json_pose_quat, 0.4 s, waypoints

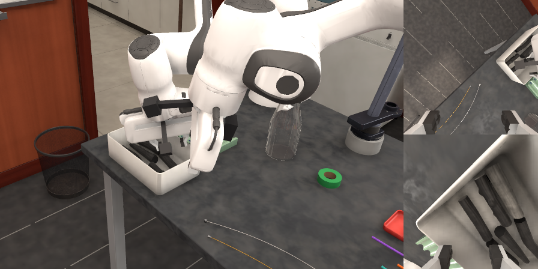R 556 -168 78, -26 0 -97, 85 -48 -23, 48. L 650 82 250, 14 -21 -97, -53 -84 10, 80. Camera 1001 608 690, -48 -69 -54, -84 53 6
{"right": {"position": [0.556, -0.168, 0.078], "rotation": [0.068, -0.852, -0.507, 0.110], "gripper": 0.048}, "left": {"position": [0.650, 0.082, 0.250], "rotation": [0.082, 0.954, -0.270, 0.096], "gripper": 0.080}}

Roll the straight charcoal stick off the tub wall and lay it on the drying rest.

{"right": {"position": [0.557, -0.168, 0.045], "rotation": [0.052, -0.893, -0.436, 0.100]}}
